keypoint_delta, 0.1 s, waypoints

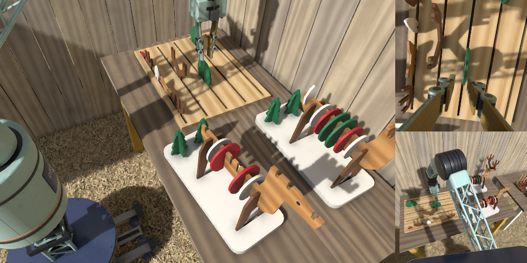R 42 694 1025, -1 100 -2, 90 1 44, 29. Base. Camera 875, 1 76 65, 100 -1 0

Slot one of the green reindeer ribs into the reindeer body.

R498516519501500506501499506 B500500500
